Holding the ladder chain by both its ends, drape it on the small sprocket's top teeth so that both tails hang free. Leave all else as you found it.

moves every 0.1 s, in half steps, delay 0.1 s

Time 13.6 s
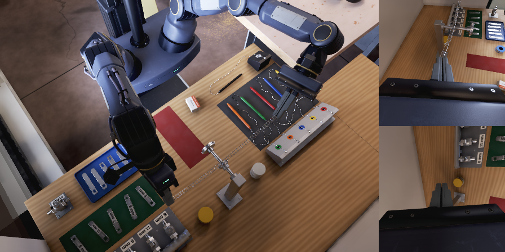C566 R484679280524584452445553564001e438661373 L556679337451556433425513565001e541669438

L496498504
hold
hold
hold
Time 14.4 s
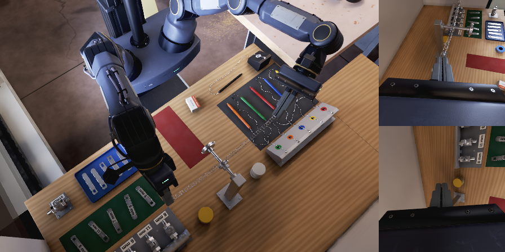C566 R484679280524584452445553564001e438661373 L556679337451556433425513565001e541669438

hold
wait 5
R498502502 L498502502
R500506500 L500506500502502500500
R500514500502500502500 L500514500
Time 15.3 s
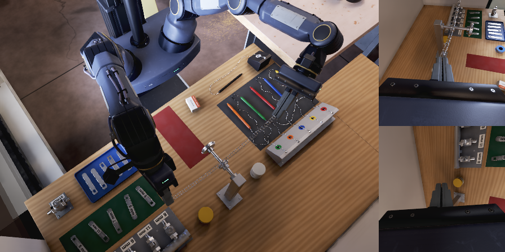C566 R484679280524584452445553564001e438661373 L556679337451556433425513565001e541670437

R500522502506500502500 L500524500502502500500
R498532502510500501500 L498530504504504500500
R498540504512500499500 L498538504506506500500
R500550504516500495500 L498550500508508500500
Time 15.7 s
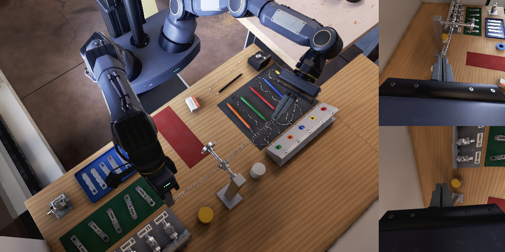C566 R484685280524587456444549567001e439664371 L556685337450558436427512568001e542672436

R500554506520498493500 L496556500508508500500
R502566506524498493500 L492566498510508499500
R507572510523498491500 L488572497510508499500
R513576515525498490500 L484576493508508500500
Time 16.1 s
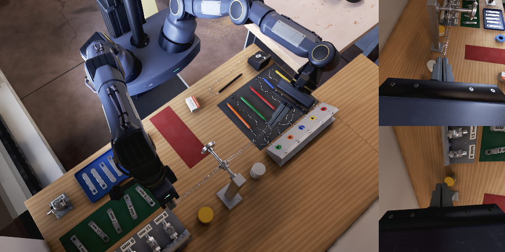C566 R485697280528591469446542573001e438668366 L555698336446562443431507572001e543677433

R517574519526498492500 L479576489508508500500
R526576524527496490500 L473576482506506502500
R532570528525496490500 L466572476506506502500
R536566534525496490500 L460564472504504500500
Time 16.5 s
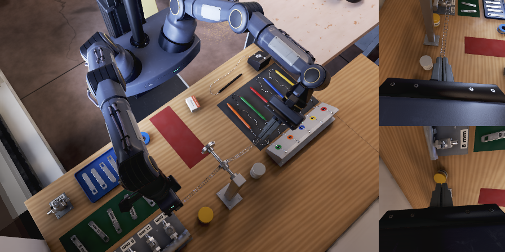C566 R490714284535593488447531579001e438676361 L551714332443565449435503576001e543683428

R542560539525494490500 L454560469
R547554543525494488500 L450552465502502500500
R549548545523496489500 L446548461
R553542547521496489500 L443540457500500498500
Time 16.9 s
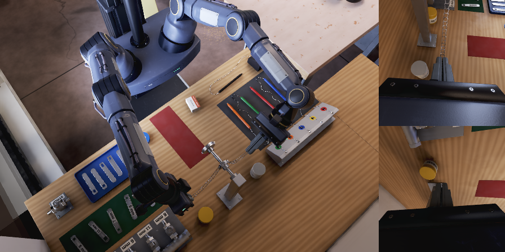C566 R499726292542591506446520582001e441683358 L541726325442566452437501578001e539688422

R555530549519496487500 L443530459498498498500
R549520543517496489500 L450520465498496498500
R538514536513496491500 L458514472
R526508526510498493500 L471506482
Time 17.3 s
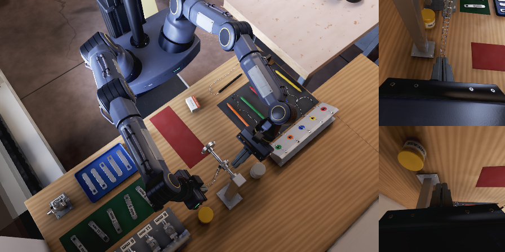C566 R510733300548585519445513582001e444687358 L530733316443566451436502577001e533690418

R515502519506498496500 L483504491
L492500496
R502500504
hold
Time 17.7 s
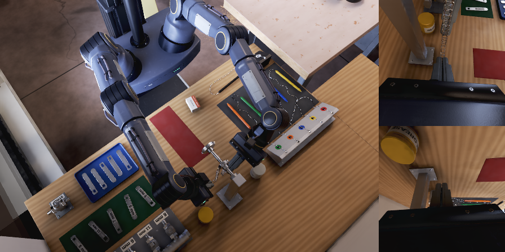C566 R513733303550583523444511582001e445688358 L527734313444566451436502576001e532692416

R498498504
L498498504
hold
hold
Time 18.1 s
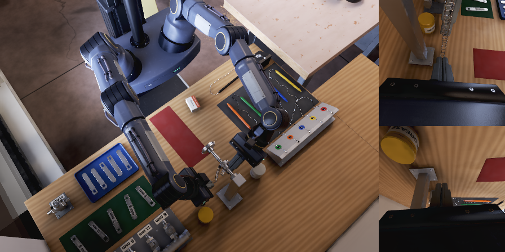C566 R513733303550583523444511582001e445688358 L527734314444566451436502576001e532692416

hold
hold
hold
hold
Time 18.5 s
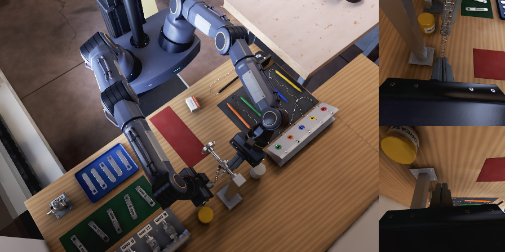C566 R513733303550583523444511582001e445688358 L527734314444566451436502576001e532692416

hold
hold
hold
hold
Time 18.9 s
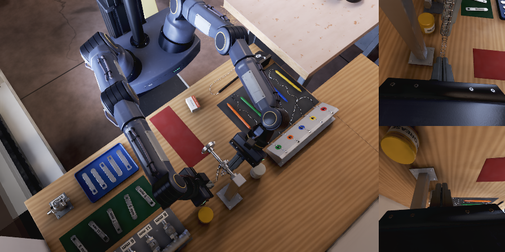C566 R513733303550583523444511582001e445688358 L527734314444566451436502576001e532692416

R498498504500500500527 L498500504498500500527
hold
L500498504
hold
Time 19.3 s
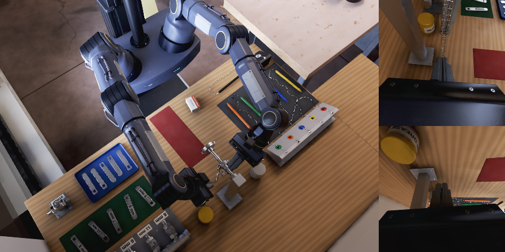C566 R513733303550583523444511582005e445688358 L527734314444566450436503576001e532691417

hold
hold
R496498502 L500496504
R490494499 L505492510502500500500
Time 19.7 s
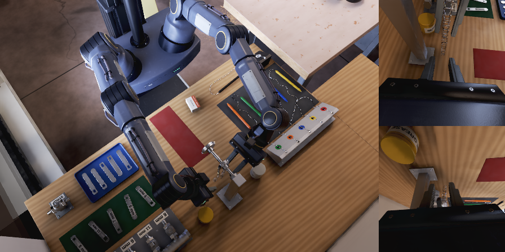C566 R513733303550583523444511582028e445688358 L527734314444566450436503576028e532691417

R480488495498500500500 L511486521504502500500
R461478492498500502500 L520478539506504498500
R445468491496500506500 L523470555508504496500
R429460492497498512500 L524462569509502491500
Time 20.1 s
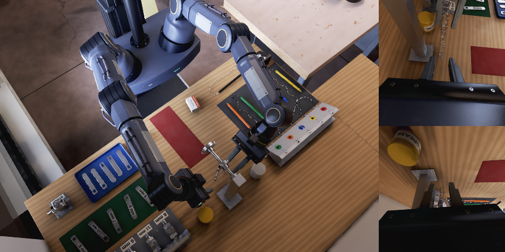C566 R508730301549584522444511582028e441685357 L531730319444568453437501578028e534686420

R420460501497496516500 L521460579511502487500
R416460507495494522500 L515460585513502483500
R419462513495494524500 L507462584515502483500
R427466516495494524500 L503466576515500483500
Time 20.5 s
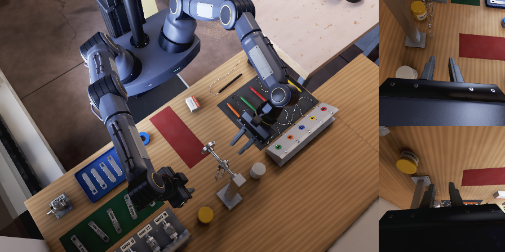C566 R492722300538590521440506580028e436677360 L534723334450577460438501578028e534668433

R437474518497496520500 L500472564513500485500
R457482515497498514500 L499482546511500487500
R475488512498498508500e503484514 L500488528507500492500
R490496507498500504500 L497496512
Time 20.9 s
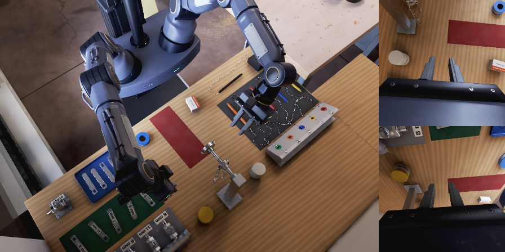C566 R480717303526595519438501579028e434670363 L535718346458584466437500578028e530660439

hold
hold
L500498502
hold
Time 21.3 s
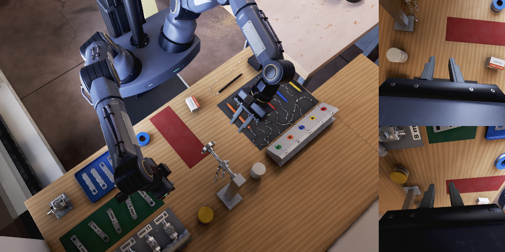C566 R480717303525595519438500579028e434670364 L534717347459585467438500578028e530659439

L500498502
R500498502 L500496502
hold
L500498502
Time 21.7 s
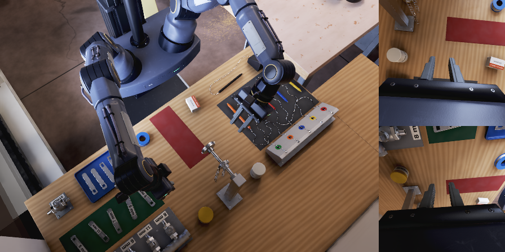C566 R480717303525595519438500579028e435670364 L535717347459585467438500578028e530660439

hold
hold
hold
hold
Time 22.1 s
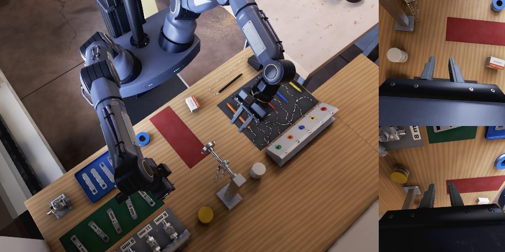C566 R480717303525595519438500579028e435670364 L535717347459585467438500578028e530660439

hold
hold
hold
hold
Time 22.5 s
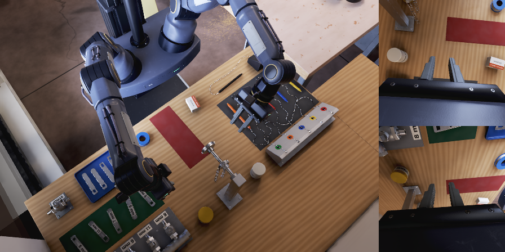C566 R480717303525595519438500579028e435670364 L535717347459585467438500578028e530660439

hold
hold
hold
hold
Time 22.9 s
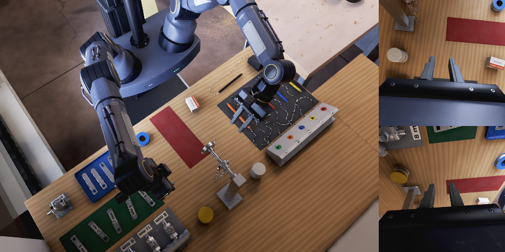C566 R480717303525595519438500579028e435670364 L535717347459585467438500578028e530660439

done
